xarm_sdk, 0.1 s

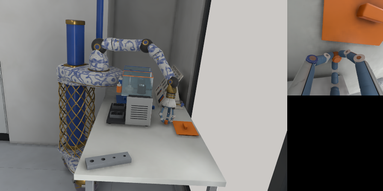R 642 -36 744, 5 -24 -97, 17 -95 25, 19, tips 0 -13 146, 17 9 147, -18 9 147. Base. Camera 1074 -1298 1349, -41 85 -32, 88 46 9
arm.set_servo_cartesian([641.8, -35.6, 743.8, 165.6, -0.2, 10.3])
arm.set_gripper_position(113)
arm.move_thumb(0.0, -13.0, 145.9)
arm.move_index(17.4, 8.8, 147.0)
arm.move_middle(-17.6, 8.8, 146.7)
base.move(0.0, 0.0, 0.0)

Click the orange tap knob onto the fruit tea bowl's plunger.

arm.set_servo_cartesian([640.3, -36.7, 768.4, 165.6, -0.2, 11.5])
arm.set_gripper_position(24)
arm.move_thumb(0.0, -3.9, 141.5)
arm.move_index(1.6, 0.9, 139.3)
arm.move_middle(-2.0, 1.4, 139.1)
base.move(-0.1, -0.2, 0.0)
